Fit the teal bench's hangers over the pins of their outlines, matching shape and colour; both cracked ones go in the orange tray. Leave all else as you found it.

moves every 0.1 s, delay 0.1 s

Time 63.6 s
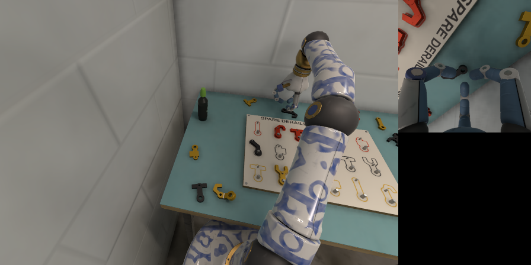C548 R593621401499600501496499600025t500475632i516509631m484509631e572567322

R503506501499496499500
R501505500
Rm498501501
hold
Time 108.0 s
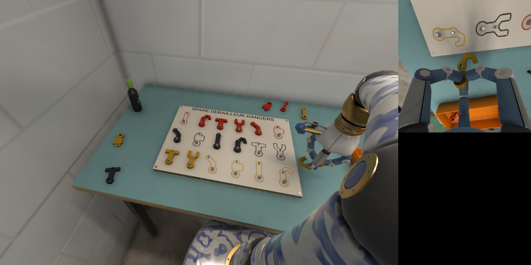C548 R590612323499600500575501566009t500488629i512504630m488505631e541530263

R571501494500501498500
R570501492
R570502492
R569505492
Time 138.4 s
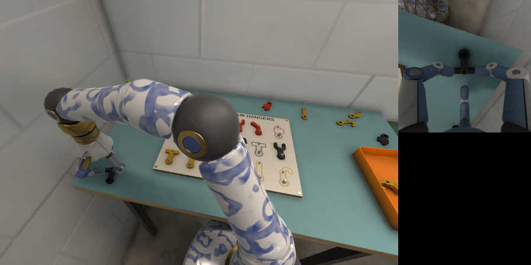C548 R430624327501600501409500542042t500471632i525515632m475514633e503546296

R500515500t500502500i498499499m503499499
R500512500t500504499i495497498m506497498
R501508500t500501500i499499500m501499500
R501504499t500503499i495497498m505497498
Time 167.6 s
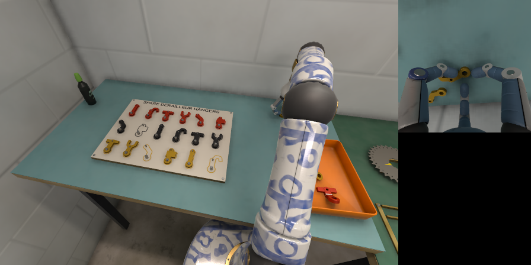C548 R590627394500600500431500573029t500477633i520511632m481511632e555558321

R500508500
R500505500
hold
hold
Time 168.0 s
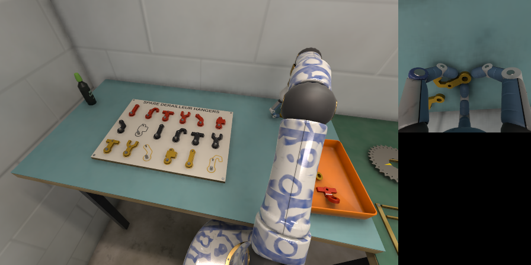C548 R590631394500600500431500573029t500478632i520511632m481511632e555558322

Rt500505500i496498500m504498500
hold
hold
Rt500503501i496498501m504498501
Rt500498501i496498501m500500501
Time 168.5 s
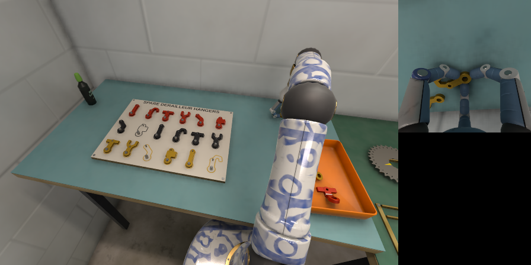C548 R590631394500600500431500573021t500482632i517509632m484509632e555558322

R500501500t500501498i496498497m504498497
Rt500506495i491495493m510495493
Rt500510493i488493490m514493489
R500496500t500508496i491495494m511494493
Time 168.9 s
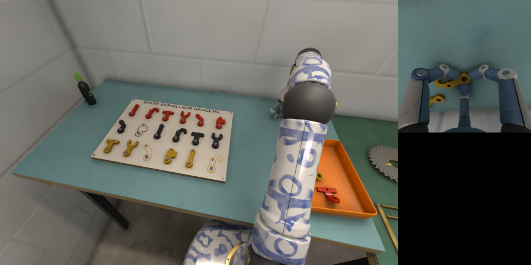C548 R590631394500600500431500573018t500482631i514508631m485508631e555558322

R500488500m510494494
R496479496500498500500
R488470489500495500500
R475469479500490500500
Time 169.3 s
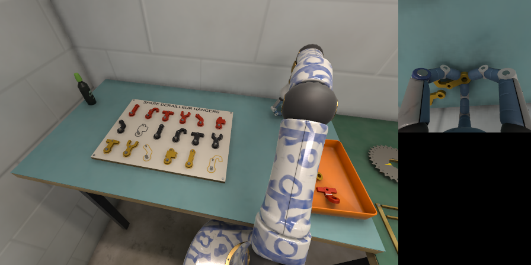C548 R590627393500600500431500572018t500483631i514508631m485509631e555557321

R462476468500485500500
R453485461499481500500t500508495i490494493m511493492
R449492457499479500500i489494492m512492491
R448497456499478500500
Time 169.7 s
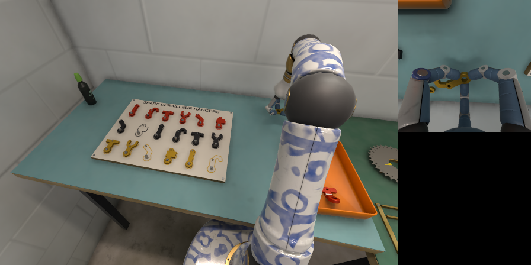C548 R576617382500600500418500557017t500483631i514508631m485509631e547544307

R448499456499479500500i489494493
R447500456499478500500
R448500456499478501500
R449499457499479501500
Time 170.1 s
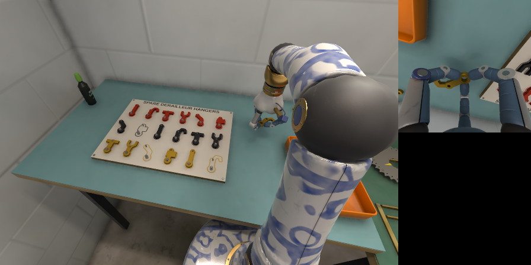C548 R554616363501600501404501529017t500483631i514508631m485508631e540534286

R449499456499479500500
R447500456499479500500
R447501455499478501500
R450503458499479501500
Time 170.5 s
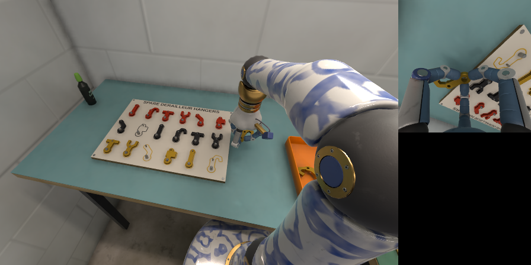C548 R533616346501600501400501499017t500483631i514508631m485508631e538531268

R453506461498481501500
R462510468498485501500
R475513479499490501500
R488512490500495501500
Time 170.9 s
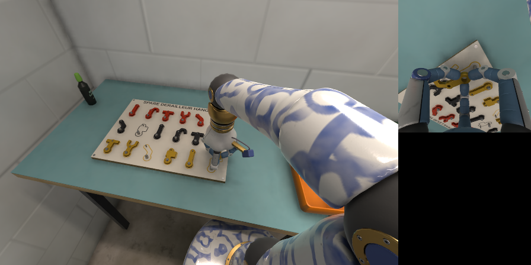C548 R515619330501600500404501473017t500483631i514508631m485508631e538531257

R495508496
R499504499
R500501500499500500500
Ri490493493m511491491
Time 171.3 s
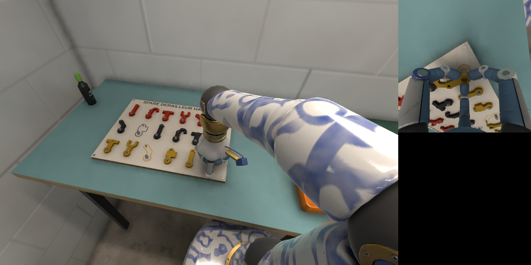C548 R511623327500600500405501468017t500483631i514508631m485508631e538531256

hold
R500500500
hold
hold
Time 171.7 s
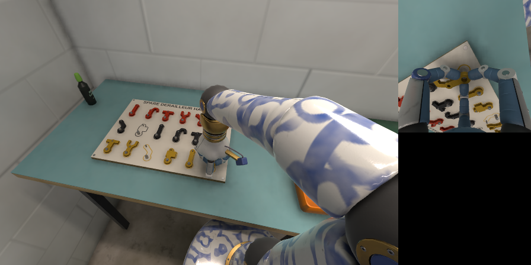C548 R511623327501600500405500468017t500483631i514507631m485508631e538531257

R500502500500499500500
R500505500
R500508500500499500500
R500509500
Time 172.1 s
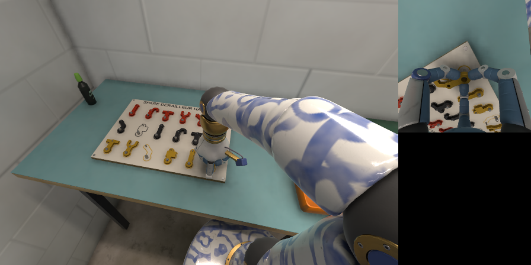C548 R511624327501600499405500467017t500483631i514507631m485508631e538531257

R501509500
R501508500
R500505500
hold
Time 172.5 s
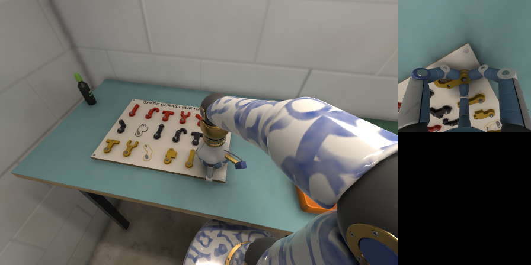C548 R511628327501600499406500467017t500483631i514507631m485508631e538530259

R500500500
hold
Rt500507496i492495495m509494494
Rt500502499i497498499m503498498
R500499500t500499500i501500500m499500500
Rt500498500i501501500m499501500
R500497500t500498500i502501500m498501500
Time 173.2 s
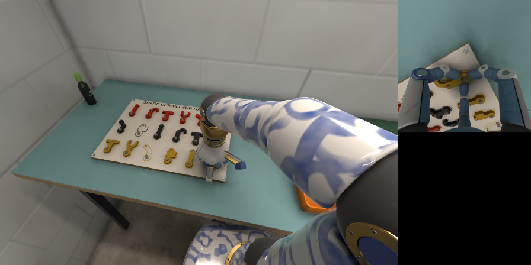C548 R511628327501600500406500467019t500482632i515508632m484508632e538530259

R500492500t500498500i502501500m498501500
R502486501t500494500i505503500m495503500
R510480504500502500500t500490501i509506501m492505501
R520478508500505500500m492505501
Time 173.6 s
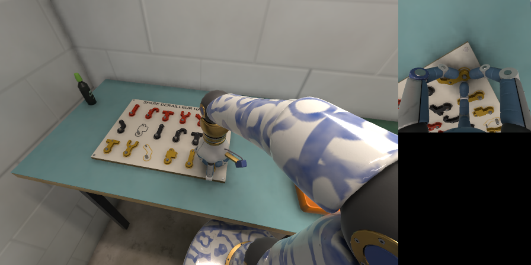C548 R511625327501600500406500467025t500479632i517509632m482509632e538531258

R536481515500509500500i506504501
R551487521500513500500
R559494524500514500500m499501500
R562498525500515499500i501501500
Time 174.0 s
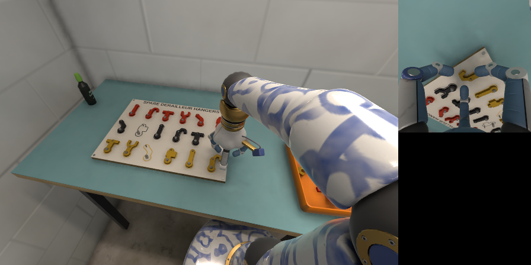C548 R525617333500600500402500479043t500470633i525514633m474514633e539531257

R562500526500515499500
R562500526500516499500
R563500526501516499500
R562501526501515499500
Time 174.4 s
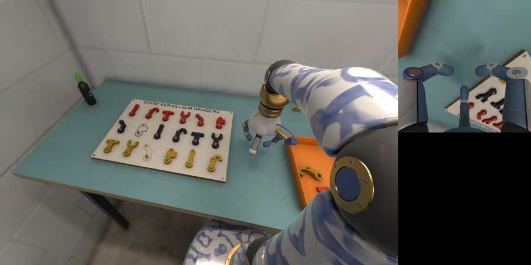C548 R551616343499600499400499500044t500470633i526515633m474515633e540531267

R563501526500515499500
R563501526500516499500
R562501526501516499500
R561501526501515499500
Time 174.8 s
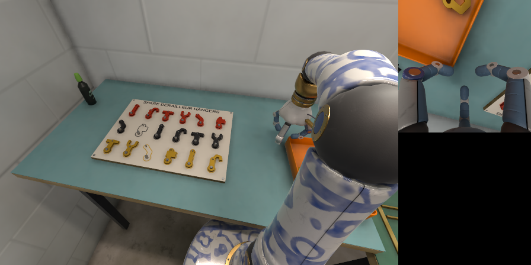C548 R577616353499600499403499523044t500470633i526515633m474515633e544533283

R562502526501515499500
R561504526500515499500
R557508524500514499500
R550512521501512499500
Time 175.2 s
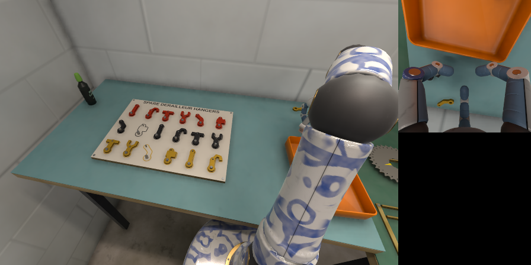C548 R602617364499600499410499543044t500470633i526515633m474515633e554542301

R535515515501509499500
R519516509501505499500
R507512504501502499500
R502506502
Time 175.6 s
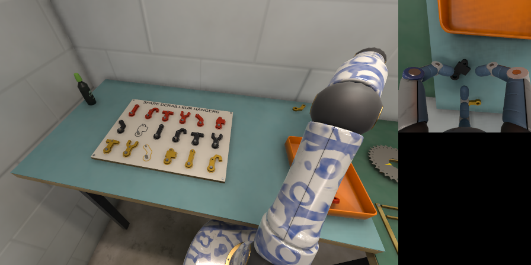C548 R617622370499600499416500555044t500470633i526515633m474515633e563551311

Re496500502
R499500500
hold
hold
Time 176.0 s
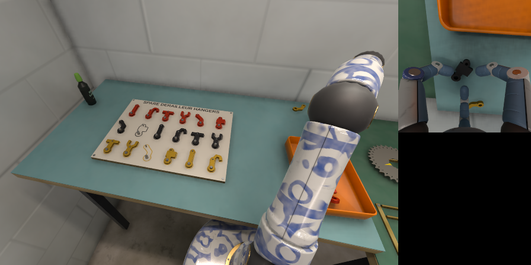C548 R618624371500600500417500555044t500470633i526515633m474515633e563552312

R500505500
R499511501
R500515501
R500514500
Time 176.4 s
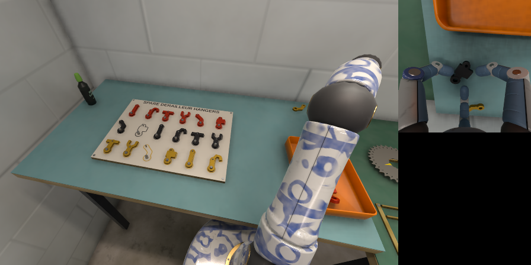C548 R618627371500600500417500555044t500470633i526515633m474515633e563552312

R500512499
R500509499
R500504500
hold
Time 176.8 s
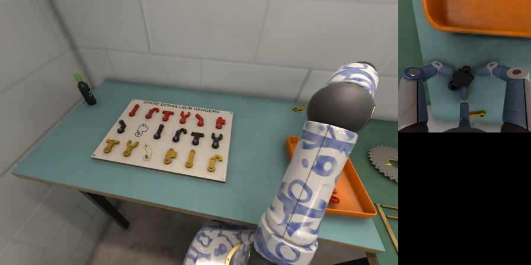C548 R618631371500600500417500555044t500470633i526515632m474515632e563553313

hold
Rt500506500i496498500m504498500
hold
Rm504498500
R500501500t500504500i496498500m504498500
Ri496498500m504498500
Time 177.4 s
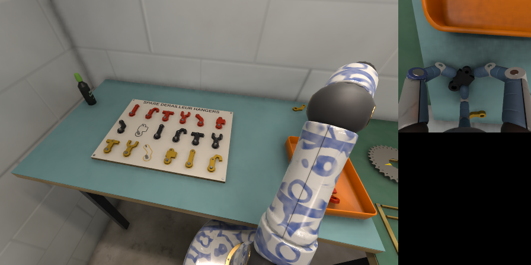C548 R618631371500600500417500555035t500475632i523513632m477513632e563553313

Rm504498500
Rt500503500i496498500m504498500
Rt500498500i496498500m501499500
Rt500499500i501500500
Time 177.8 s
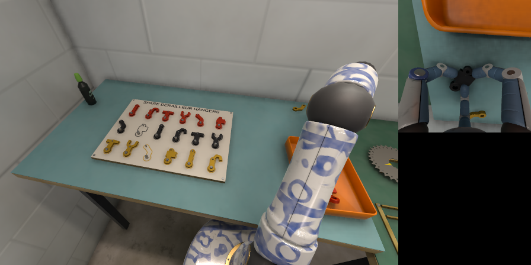C548 R618631371500600500417500555029t500477633i519512632m481511632e563553313

Rt500502499i497498498m504497498
Rt500506497i494496496m508495496
Rt500508496i490494494m511494494
R500496500m510494494
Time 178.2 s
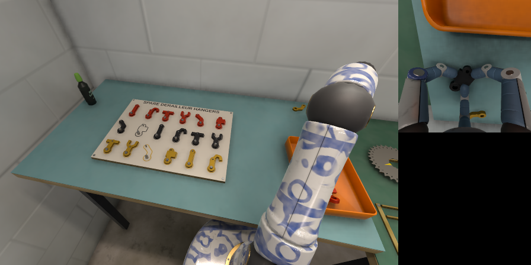C548 R618631371500600500417500555027t500477632i518511632m482511632e563553313

R500488500
R493477500500503500500
R480468500500509500500
R462467501500517500500
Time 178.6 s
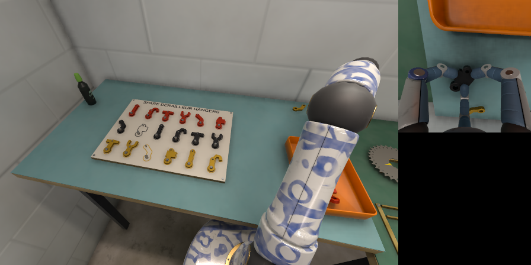C548 R617626371500600500417500556026t500478632i518510632m482510632e562552312

R445476501500524500500
R434486501500530500500
R429494501499532501500
R427498501499532501500
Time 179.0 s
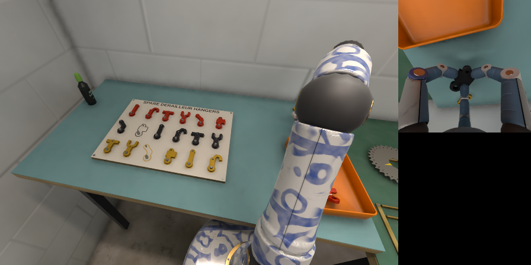C548 R597616371501600500439500579026t500478632i518510632m482510632e550543305

R427500501500532501500
R427500501500533500500
R428500501500533501500
R428500501500532501500
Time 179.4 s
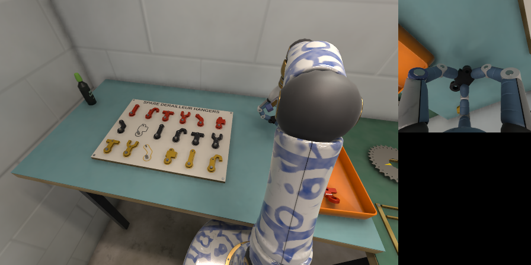C548 R567616371501600500482500598026t500478632i518510632m482510632e538538297

R429500500500532501500
R429500500500532501500e477500495
R428500501500533501500
R428500501500533501500
